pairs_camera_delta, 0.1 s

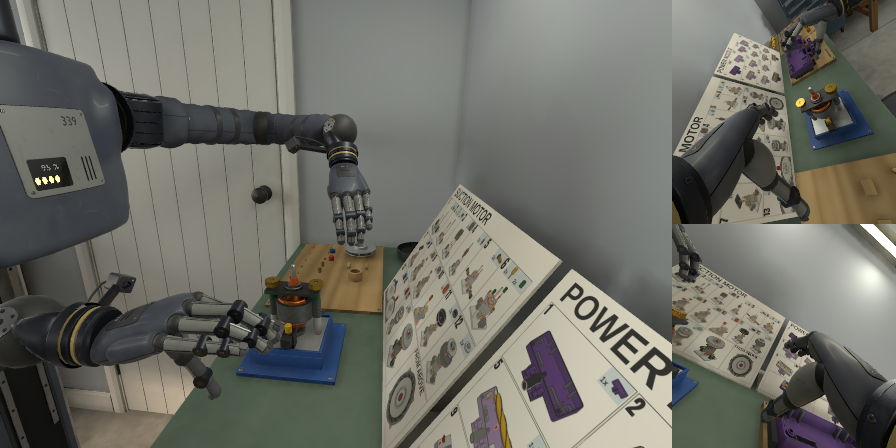R -108 151 369, 77 61 19, 63 -71 -32, 96, tips 15 -12 123, 21 106 124, 4 106 125, -13 107 122, -28 104 102. L 8 18 653, 2 97 24, -10 -24 97, 96, tips 15 30 112, 21 -121 113, 4 -123 114, -13 -123 111, -29 -119 91. Base. Camera 372, -1 -96 -28

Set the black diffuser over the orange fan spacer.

R: position x=+0 y=+0 z=+0 thumb thumb_x=+0 thumb_y=+0 thumb_z=+0 index index_x=+0 index_y=+0 index_z=+0 middle middle_x=+0 middle_y=+0 middle_z=+0 ring ring_x=+0 ring_y=+0 ring_z=+0 little little_x=+0 little_y=+0 little_z=+0 | L: position x=+32 y=+0 z=+44 rotation rx=+0.3 ry=-12.6 rz=-3.3 thumb thumb_x=+0 thumb_y=-4 thumb_z=+2 index index_x=+0 index_y=+2 index_z=+1 middle middle_x=+0 middle_y=+2 middle_z=+1 ring ring_x=+0 ring_y=+0 ring_z=+0 little little_x=+0 little_y=+0 little_z=+0 | base forward=+0 left=+0 turn_left=+0.0
